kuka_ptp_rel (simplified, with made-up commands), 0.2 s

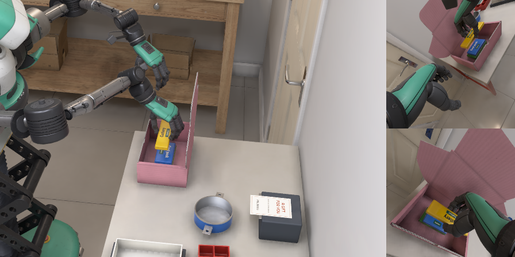R joints 116 24 -104 93 -109 70 -105, 580 -14 1000, -1 0 -100, 100 -1 -1, 35, tips 15 21 124, 21 71 125, 5 71 125, -13 71 122, -28 68 109. L joints 103 71 -82 118 84 -66 22, 495 204 1032, 0 0 -100, -89 46 0, 67, tips 15 -6 125, 21 -88 125, 4 -88 125, -13 -88 121, -28 -90 109. Torso joints 231. Base. Camera 725 -1425 2095, -3 79 -61, 99 9 6

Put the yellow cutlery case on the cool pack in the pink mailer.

R: PTP_REL {A1 -0.75, A2 -0.22, A3 -0.45, A4 -0.17, A5 -0.79, A6 -0.60, A7 0.47}
R: GRIP(20.1)
L: PTP_REL {A1 -0.02, A2 -0.05, A3 -0.02, A4 -0.08, A5 0.00, A6 0.01, A7 -0.03}
L: GRIP(66.5)
